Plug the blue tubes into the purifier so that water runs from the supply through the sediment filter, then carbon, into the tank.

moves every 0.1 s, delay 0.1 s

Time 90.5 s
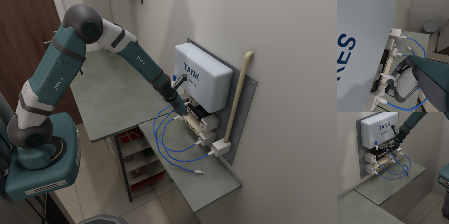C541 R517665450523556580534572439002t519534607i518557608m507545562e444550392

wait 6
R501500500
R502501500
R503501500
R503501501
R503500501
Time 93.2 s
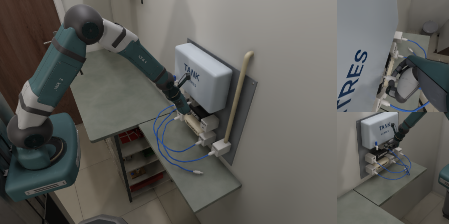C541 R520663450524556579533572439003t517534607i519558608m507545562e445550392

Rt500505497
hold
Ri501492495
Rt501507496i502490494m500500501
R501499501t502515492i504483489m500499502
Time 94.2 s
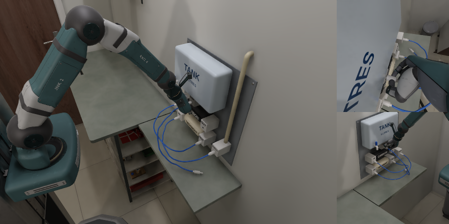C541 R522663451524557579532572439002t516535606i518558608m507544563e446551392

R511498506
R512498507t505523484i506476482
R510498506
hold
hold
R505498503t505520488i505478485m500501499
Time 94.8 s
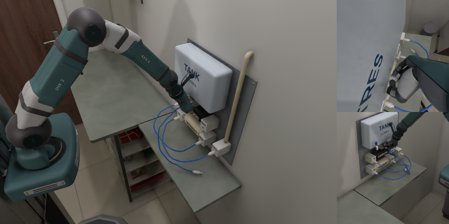C541 R524663452524557579532572438001t515535606i518558608m507544563e447552393

R502499501t505516490i504481488
R499499499t505514492i504483490
R496499498t504513493i503484491
Rt503512493i503486491
Ri503486492
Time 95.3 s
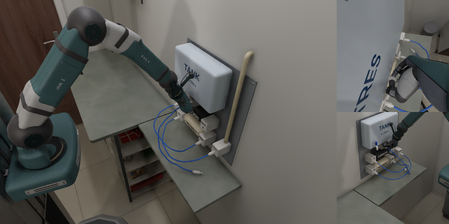C541 R523663451524556579533572439003t517534607i519558609m507545562e446551392

Rt501511494i502487492
hold
Rt501510494
Rt501508496i502491495
R499500499t500503499i500497499
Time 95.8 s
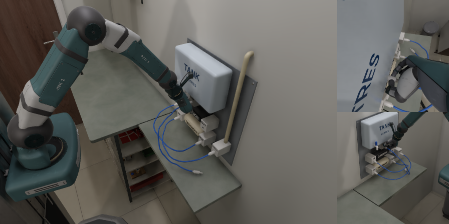C541 R523663451524556579533572439003t518534606i520558609m507545562e446551392

R500499500t499499500i499501500
Rt499497500i498503500
R500500500t500495499i499504499
Rt500489499i499511498m500499505
R500500498t500493500i499510498m500499506
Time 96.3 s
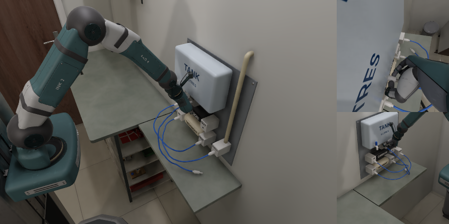C541 R523663452524556579533572439012t517528606i518565609m507545563e446552392

R500495491498496497500t500497500i499505499m499500506
R500491482495490494500m499500506
R499491471491483490500i500499500m500499505
R499496462488478486500m500499504
R497506454485475484500
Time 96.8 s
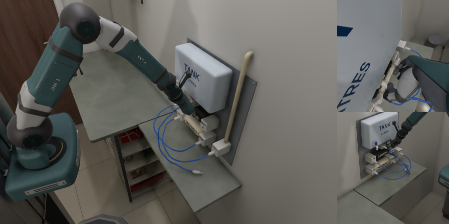C541 R522660440514563577556559441017t517525606i517570608m506544573e444547386

R496515450483474483500
R494523449481475484500m500500501
R492529449480476484500
R491534450480477485500
R491536452479479486500
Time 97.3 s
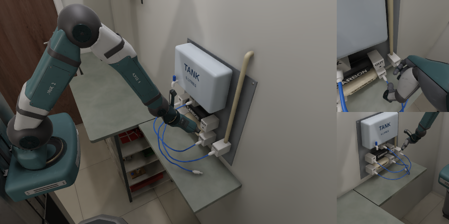C541 R518673413506583556590519462017t517525606i517569608m506543574e449548378

R492539454478479487500
R491541455477479487500
R491542458475479487500
R492542461474479487500
R494542466474478488500
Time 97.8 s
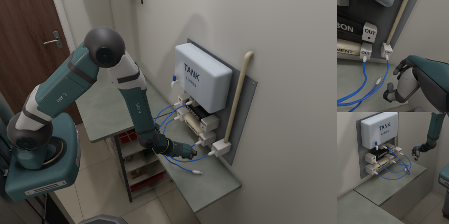C541 R514695390513597519599487498017t517525606i517569608m506543574e464562374

R496540471473478488500
R497537478473478489500
R499533483473478490500
R502529490473478490500
R503527495473478490500
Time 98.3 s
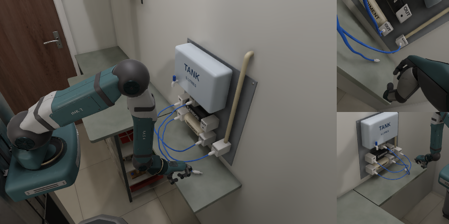C541 R514714378533592480586479546017t517525606i517569608m506543574e476582372

R504523501473477490500
R506520505474477490500
R509519511475478490500
R512518516478480491500
R516513523485485494500
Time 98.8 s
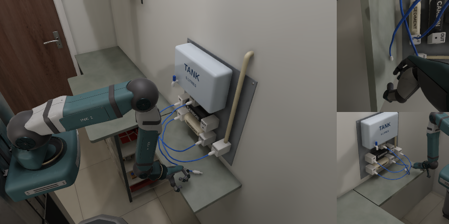C541 R519724381560570461558496582017t517525606i517569608m506543574e480598378

R518506529494490498500
R518501533499493500500
R516498533500494500500
R513498529500495500500
R509498524500496500500
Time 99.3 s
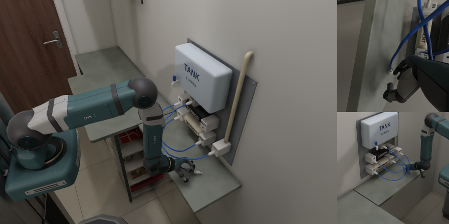C541 R528725396567566466546500589017t517525606i517569608m506543574e478599386

R504499514
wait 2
R499500500500500500500
hold
R500500500
hold
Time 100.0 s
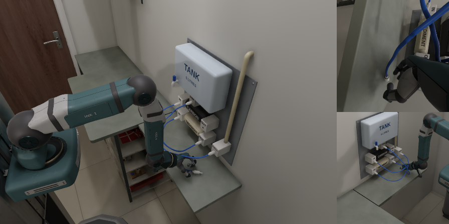C541 R529725400567566467544500590017t517525606i517569608m506543574e478599388

R504503500
R509508501
R513512501500501500500
R512513500
R507510499
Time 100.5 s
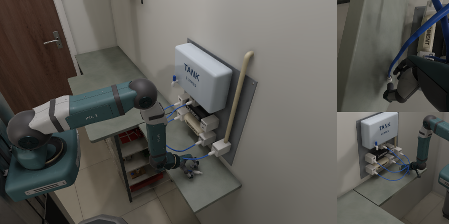C541 R534729400567566467544500590017t517525606i517569608m506543574e479604387

hold
hold
Rt500505500i500495500
R501500500
Ri501495500
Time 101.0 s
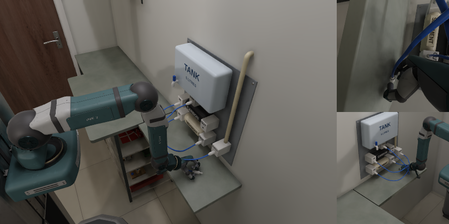C541 R534731400567566467545500590012t517528606i517566608m506543574e479605387

Ri501495500
Ri501495500
Rt500502500i500495500
Rt500503500i500495500
Rt501501500i500499500
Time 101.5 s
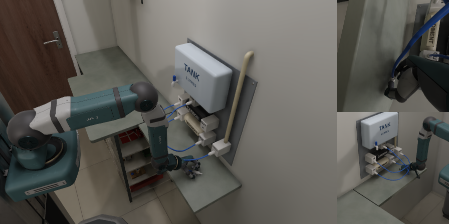C541 R534731400567566466545500590006t517531606i518560608m506543574e479605387

Ri501498498m500500499
Rt501503498i501496497m500500497
Rt500504498i501495497
Rt500504498m500500497
Rt500504498i501494498m500500497
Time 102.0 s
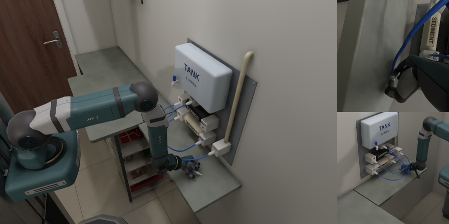C541 R534731400567566466545500590004t518533605i519559607m506544571e479605387

Rt500504499m500500497
Rm500500497
Rm500500497
hold
Rt500504498m500500497
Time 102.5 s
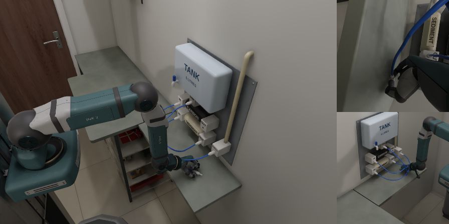C541 R534731400567566467545500590003t518533606i519559608m506544566e479605387

hold
hold
Rt501509496i502489494m500501499
Rt501515492i503484490
Rt502518490i504482488
R499499498t502519489i504480487
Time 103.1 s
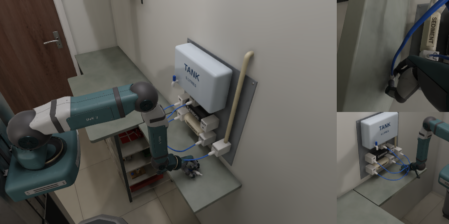C541 R534731400567566466545500590003t518533606i519558608m506544564e479605387

R492495492500501500500m500500499
R484491483500502500500
R473489471500504500500
R467487462500506500500
R466477459497505501500
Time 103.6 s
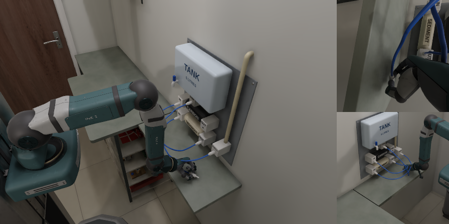C541 R526727391566566464548500588003t518533607i518558609m506545563e479600383

R470466462493502501500
R476454473484494503500
R484446486477486505500
R495446508475479505500
R505451527476474505500
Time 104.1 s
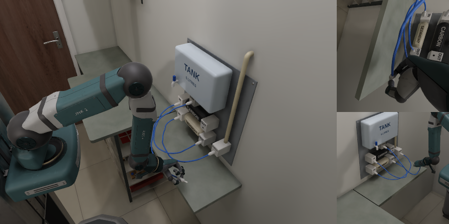C541 R513705378567559455539524589003t518533607i518558609m506544563e470572378

R513459541478472504500
R517467549480473503500
R520475553482474503500
R522480556484474502500
R522484555485475501500
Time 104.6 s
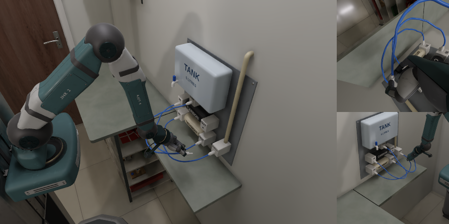C541 R521686402583549472493558581003t518533607i518558609m506545563e456557386

R522488551486477501500
R520493539488481501500
R516497527491486501500
R509499514495493500500
R503499505
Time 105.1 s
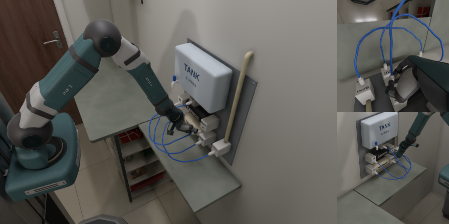C541 R532682423588546491468574559003t518533607i518558609m506545563e456560392

R500499501500500500500
R499500500
R499500500
R501498502
R502495504
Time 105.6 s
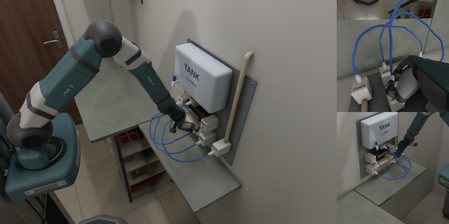C541 R532682424588546491468574559003t518533607i518558609m506545563e455560392

R502497504500499500500
R502500503
R503502503
R503502503
R502501502
